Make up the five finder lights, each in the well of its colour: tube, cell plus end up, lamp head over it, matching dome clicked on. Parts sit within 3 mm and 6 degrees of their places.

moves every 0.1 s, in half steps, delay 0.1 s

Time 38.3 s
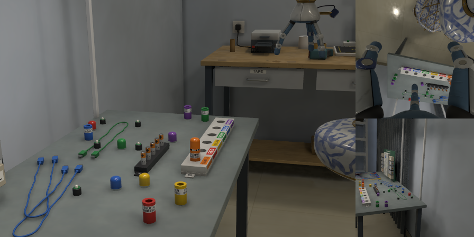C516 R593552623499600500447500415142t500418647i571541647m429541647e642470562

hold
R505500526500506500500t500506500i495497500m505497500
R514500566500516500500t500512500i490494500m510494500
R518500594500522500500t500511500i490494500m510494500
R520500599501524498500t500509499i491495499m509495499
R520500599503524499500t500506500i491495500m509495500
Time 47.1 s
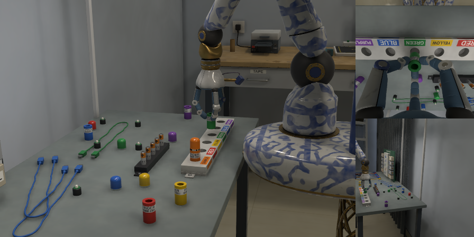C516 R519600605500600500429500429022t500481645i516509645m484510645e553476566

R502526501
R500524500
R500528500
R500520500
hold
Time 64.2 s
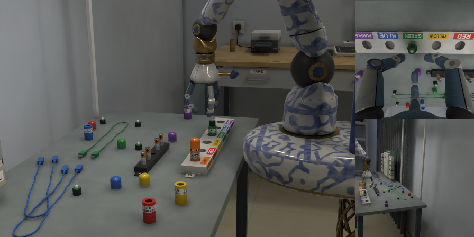C516 R512593604501600501429501430047t500468646i527516646m473516646e554475563

R394492485
R392498484
R392500484
R394500485e435540489
R393502482e435544489
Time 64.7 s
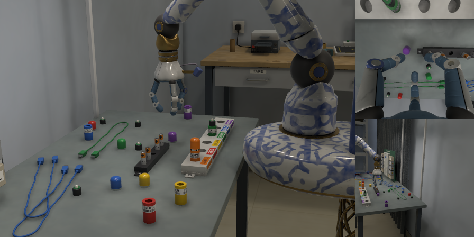C516 R484591600502600501429501430047t500468646i528516647m472516646e539482560

R393506482e436548493
R394514485e436554498
R398524486498502504500e436560502
R410544487
R427562489
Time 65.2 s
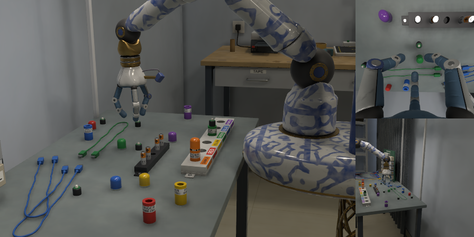C516 R457594595501600500428501430047t500468646i528516647m472516646e521496559

R455566495
R481556499
R496534500
hold
hold
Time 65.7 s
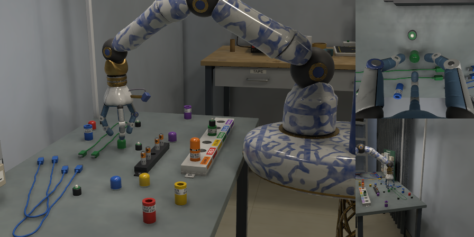C516 R448607594501600500428500430047t500468646i528516647m472516646e511508560

hold
hold
R501518503t500502500i497498499m502499500
R501536503t500508500i492495499m506496500
R499536502t500511500i489494500m510494500
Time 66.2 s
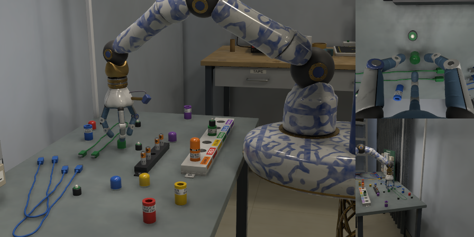C516 R448610594500600500428500430045t500469646i526515646m473516646e511509561

R500524500t500511500i491495500m510494500
Rt500502499i498499499m503498499
Rt500506498i492495497m508495497
Rt500510495i487492493m513493493
Rt500513495i484491492m515491492
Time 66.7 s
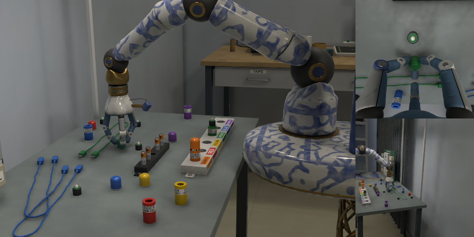C516 R448614594500600500428500430023t500480646i517510646m483510645e510511561

R500500500
R500496500m514492493
R500476500
R504450500
R516426502e529458488
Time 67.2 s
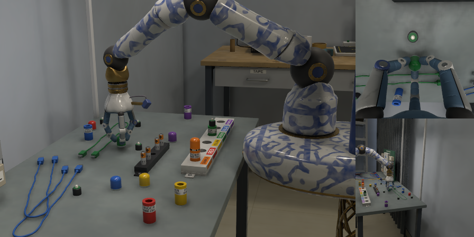C516 R448611594500600500428500430021t500481645i516509645m483510645e510510561

R533412505
R555418509
R573432512
R589452515
R598468514
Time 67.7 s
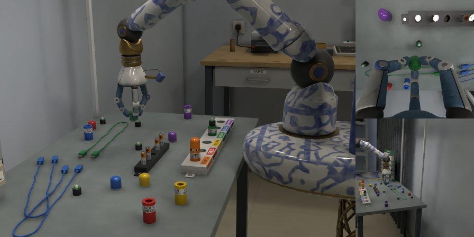C516 R461591596499600500428499430021t500481645i516509645m483510645e522495559

R602482516
R604492516
R605498517e562460502
R605500517e562466502
R606500515e565468505
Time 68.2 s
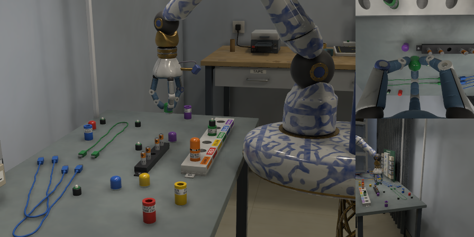C516 R488588600499600500428499430021t500481645i516509645m483510645e540481560

R606500515
R604504516
R598508514
R575514511
R549518507
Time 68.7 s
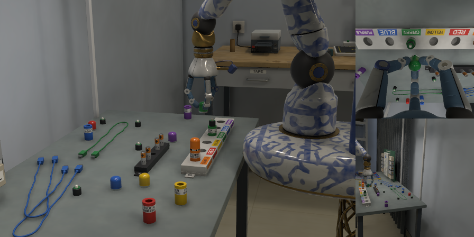C516 R515590604499600500429499430021t500481645i516509645m483510645e558474562

R524512504
R508504501
hold
hold
hold
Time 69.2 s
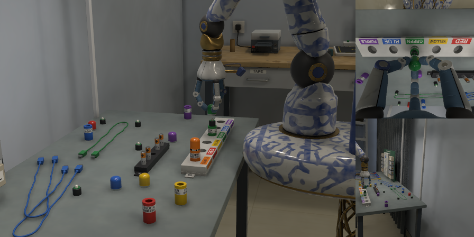C516 R519592605500600500429500430021t500481645i516509645m483510645e560473563

hold
R501518503499500497500
R501534503
R499534502
R500524500
R502522501
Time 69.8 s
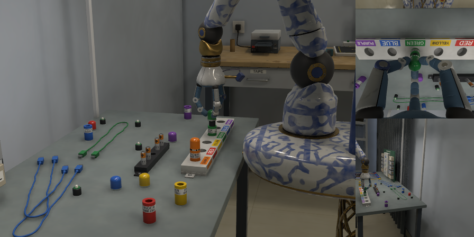C516 R519597605501600499428501430021t500481645i516509645m483510645e554475564

R502524501
hold
R500504500
R500504500
hold
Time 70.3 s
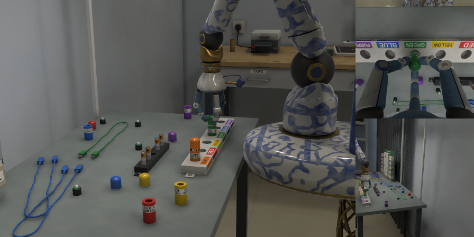C516 R519601605501600500429500430021t500481645i516509645m483510645e551476565

Rt500514494i481490490m517490491
R501506498t500524486i471484479m528483480
R501510498t500528482i466481472m533480474
R500514500
R500520500i466480472m534480473
R500524500t500529481i465479470m536479470
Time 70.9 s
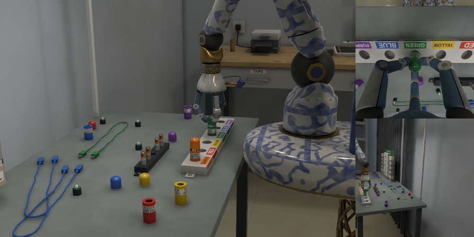C516 R519602605501600500429500430020t500483644i515510644m484509645e550477565

R500528500i464478469
R500528500m536479470
R500524500
R500508500
R500492500
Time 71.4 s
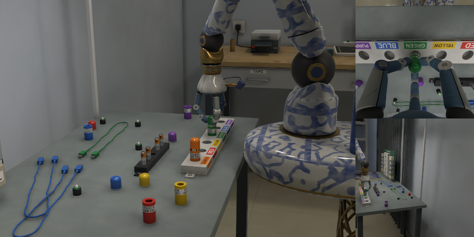C516 R519602605500600500428500430019t500483644i515510644m484509643e550477566

R500490500
R500490500
hold
hold
hold
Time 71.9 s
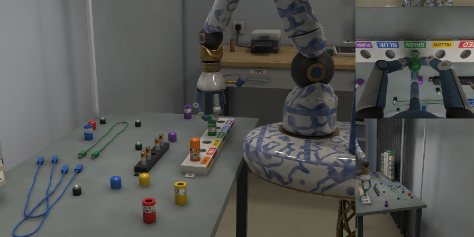C516 R519600605501600499428500430020t500482644i515509644m484509644e552476565

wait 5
R500506500t500518491i478487486m523487486
R500510500t500502499i497498499m503498499e486504497
Rt500499500i501500500m499500500
Rt500499500i501501500m499500500
R502502501t500499499m499501499
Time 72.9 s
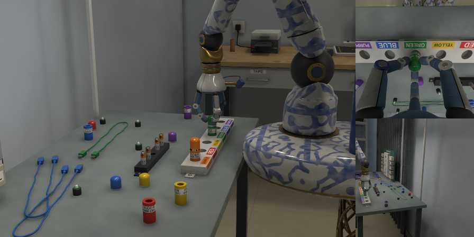C516 R519602605501600500428500430023t500480645i517510645m482510645e550477565

Rt500498500i501501500m499501500
Rt500491500i508505500m492505500
Rt500489501i511506501m490506501
Rt500492501i509505501m493504501
R500496500i504502501m497502501
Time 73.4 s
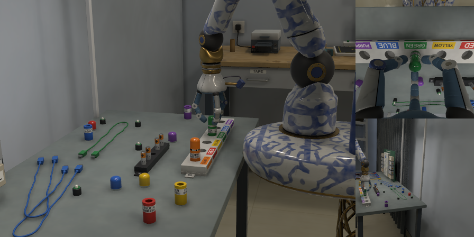C516 R519602605501600499428500430039t500472645i523514645m476514645e550477565

R500480500t500499501m499501501
R498460495
R494444478
R488438456
R480452427
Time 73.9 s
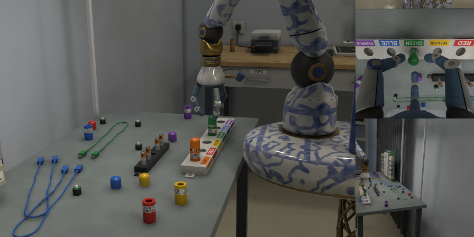C516 R519594603501600500429500430047t500468647i527516646m472516646e557474563

R476472404
R473488392
R472494389
R472498389497500501500
R474500390
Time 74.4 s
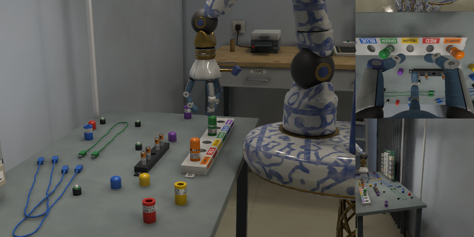C516 R513587579501600501429501430047t500468647i527516646m472516646e569471559

R474502388
R473502387
R472502389
R472502389499500502500
R472502389
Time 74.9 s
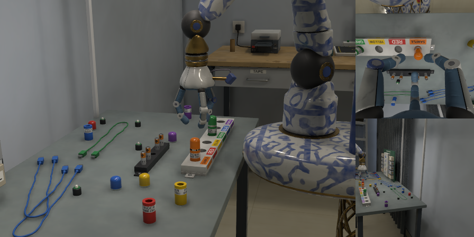C516 R506587550501600501429501430047t500469647i527516646m472516646e567472553

R473502387
R473502387
R474504390
R474510390e467520443
R473522392497498501500e465526438
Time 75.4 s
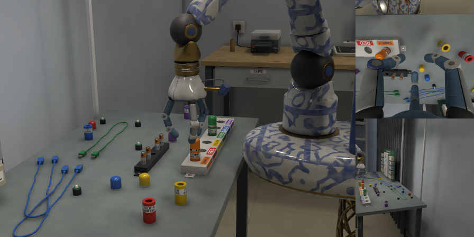C516 R499587518501600501428501430047t500469647i527516646m472516646e557476539

R475546403e458534438
R480566423e455540441
R487568452497500501500
R494560478
R498536495
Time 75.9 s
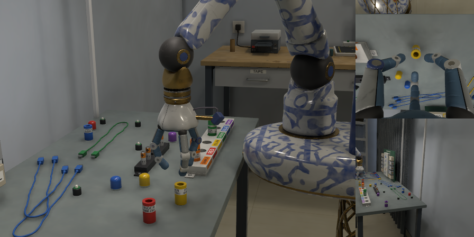C516 R495599499501600501429501430047t500469647i527516646m472516646e548484527

R498514499
hold
R499500502
hold
hold
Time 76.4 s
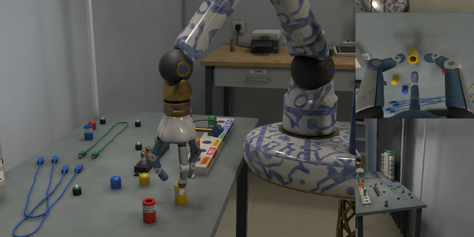C516 R494604498500600500429500430047t500469647i527516646m472516646e546486525

hold
R505518504t500505500i496497500m504497500
R508534507t500511500i491494500m509495500
R505534504t500511500i490494500m510494500
R502522501t500502499i498499499m503499499
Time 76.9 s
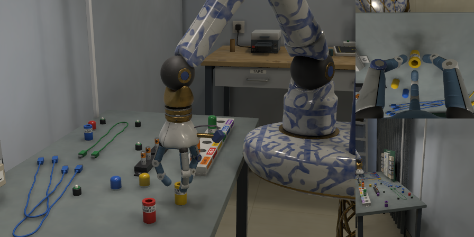C516 R495608499500600500429500430034t500476647i522513647m477513647e545487524

R502510501t500506498i492495497m508495497
Rt500502500i497498500m503498500
Rt500505499i495497499m505497499
Rt500508497i490494495m510494495
Rt500512494i485492491m515491491
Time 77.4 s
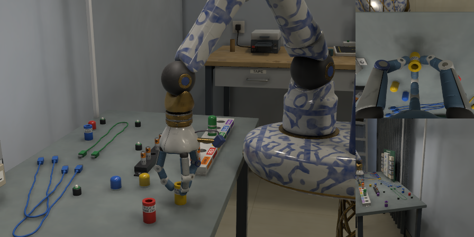C516 R495610499500600500429500430024t500480646i518510646m482510646e543488524

R500496500i485492492m515492492
R500472500t500511495m514492493
R501444503i486493493
R504418512m513492493
R505406526
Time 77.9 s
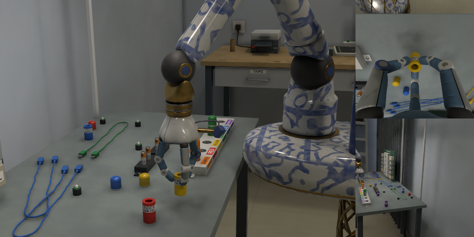C516 R495602500500600500429500430022t500481645i517509645m483510645e546485526

R508412549
R514426571
R520452588
R523478602
R523494609
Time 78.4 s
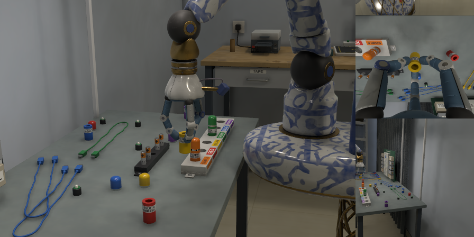C516 R499584517500600499429499430022t500481645i517509645m483510645e559475541

R523498609
R525500609
R525500609
R525500609
R525500609
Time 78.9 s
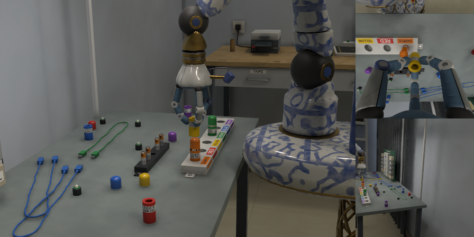C516 R506584548500600499429499429022t500481645i517509645m483510645e569471554

R525500609
R524500611
R524506611
R523516607
R521540593
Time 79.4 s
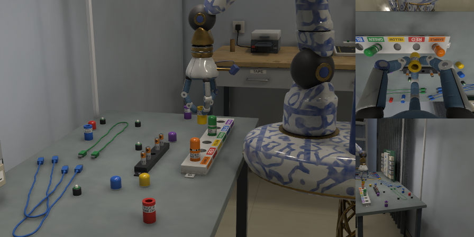C516 R511585574499600499429499430022t500481645i517509645m483510645e572471559

R517562576e430510491
R509568547
R504558523
R501534507i485494493
R501512503
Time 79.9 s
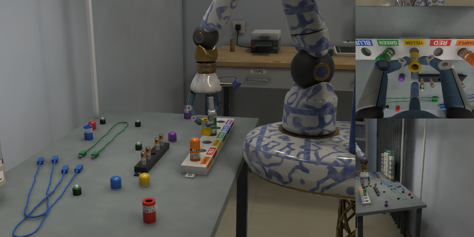C516 R514599587500600499429499430022t500481645i517509645m483510645e557474558

hold
hold
hold
R502514501501500498500
R504530502
R502532501
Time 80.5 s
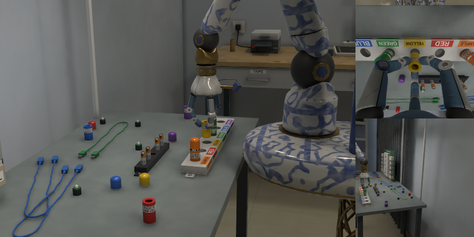C516 R514601587500600500429500430022t500481645i516510645m483510645e555475558

R502524501
R503524499
R500528500
R500520500
hold
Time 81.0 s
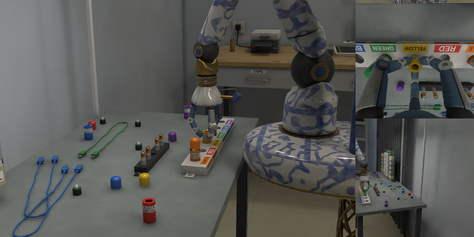C516 R514608587500600500429500430022t500481645i516510645m483510645e547478559

hold
R500504500
hold
Rt500507497i489494495m510494495
R500502500t500502499i496498499m504498499
R500500500t500499500i501500500m499500500
Rt500499500i501501500m499501500
Rt500498500i501501500m499501500
Rt500498500i501501500m498501500
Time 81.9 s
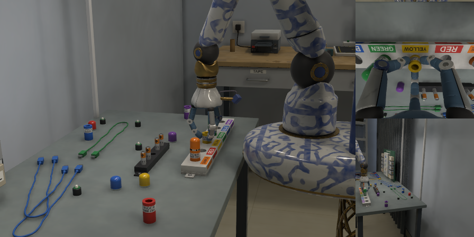C516 R514609587500600500429500430025t500480645i518511646m482511645e547478559

Rt500494500i504503500m496503500
Rt500494501i505503501m495503501
R500496500m496502501
R500482500t500497501i503501501
R497466497
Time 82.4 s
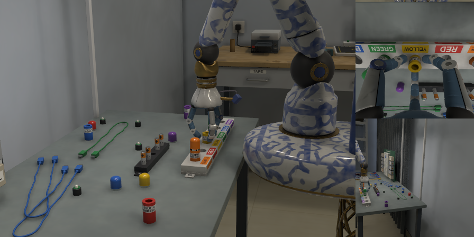C516 R514608587500600500429500430038t500473646i523514646m477514646e547478559

R483454489m499500500
R464450477
R440462462
R423478451
R414490446
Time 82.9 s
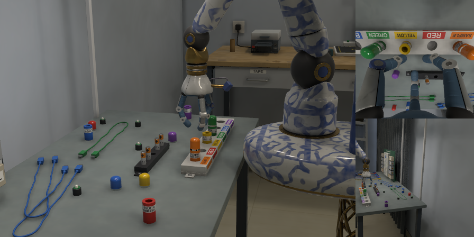C516 R505598581501600500429501430039t500472647i524514647m476514646e553475556

R412496445499500502500e454522464
R412500445
R414504446
R418508447
R423514451
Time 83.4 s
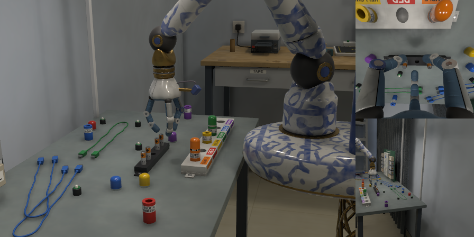C516 R483597566501600500429501430040t500472647i524514647m476514646e541481547

R442522463
R465526479
R484518491
hold
hold
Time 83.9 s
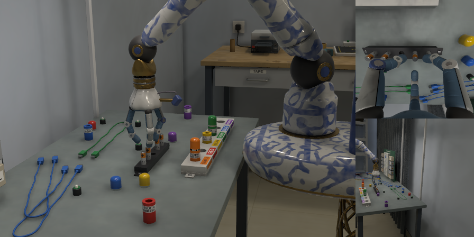C516 R472602559501600500429500430040t500472647i524514647m476514646e532488543

hold
hold
R501516498t500506500i495497500m504498500
R501528498t500511500i490494500m509495500
R500528500t500512500i489494500m510495500
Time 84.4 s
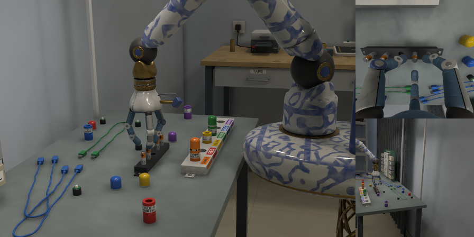C516 R472604559500600500429500430035t500475647i522513647m477513646e531489543

R500518500t500511500i490494500m510494500
Rt500505500i495497500m504498500
Rt500503500i497498500m504497500
R502500501t500504498i495497497m504498498
Rt500508496i489494494m509494495
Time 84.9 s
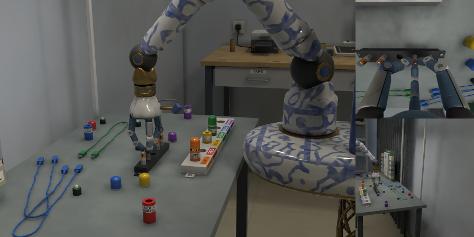C516 R472607559500600500429500430012t500486647i512507647m487507647e529491543

R500500500t500510495i487492492m512493493
Ri488493493
Rt500510495i487492492m513493493
hold
hold
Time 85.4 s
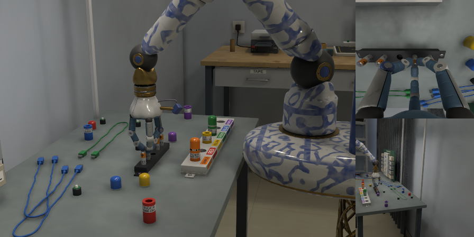C516 R472608559500600500429500430008t500488646i510506646m488506646e529491543

R500496500t500511494m513493492
R500478500i486492491
R502458501
R512436507i485492491m514492492
R526424517t500511494m514492491e553462507
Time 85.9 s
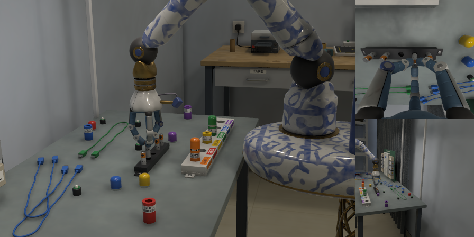C516 R472602559500600500429500430008t500488646i510506646m489507646e531489543

R548430530
R567444542
R579464554
R587480557
R589492558
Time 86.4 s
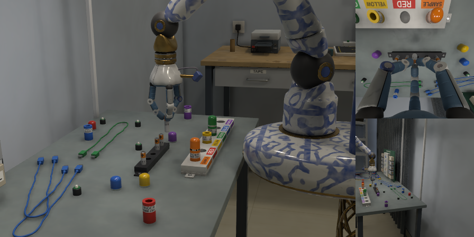C516 R488587570499600500429499430008t500488646i510506646m489507645e548478549

R591498559
R591504559
R585508556
R564514544
R544518529
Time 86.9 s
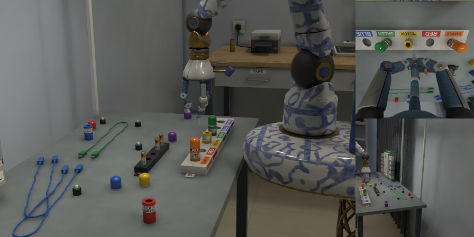C516 R510588584499600499429499430008t500488646i510506646m489507645e564472558

R523514514
hold
hold
hold
hold
R501518503
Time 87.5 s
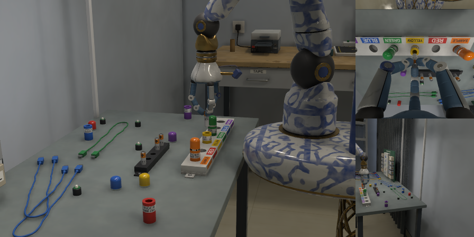C516 R514590587500600500429500430008t500488646i510506646m489507645e566472559

R501534503
R502532501
R502524501
R502528501
R500538500
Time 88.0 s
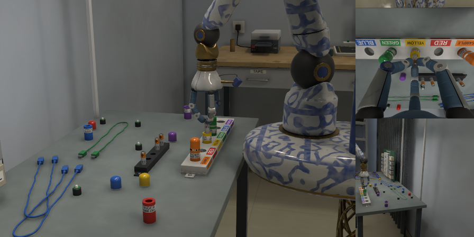C516 R515597587500600500429500430008t500488646i510506646m489507645e559473558

R500536500e460514492
R500528500
R500514500
hold
hold
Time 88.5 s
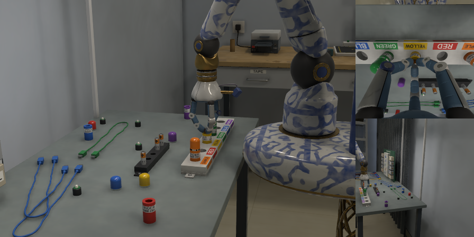C516 R515604587500600500429500430008t500488646i510506646m488506645e551476557

Rt500508496i489493494m511494494
R500500500t500503499i496498498m504498498
Rt500499500i501500500m499500500
Rt500499500i501501500m499501500
Rt500498500i502501500m499501500
Rt500498500i502501500m498501500
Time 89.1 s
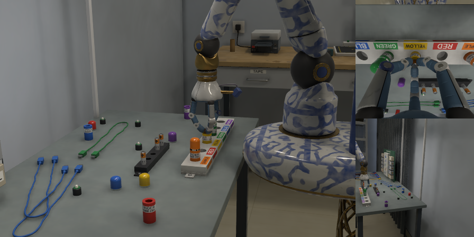C516 R514604587500600500429500430011t500486646i511507646m487507646e551476557

Rt500494499i506504500m495503500
R500496500t500489500i513508500m488507500
R496480500t500488501i516509501m488507501
R484464502i510506501m493504501
R455462505i503502501
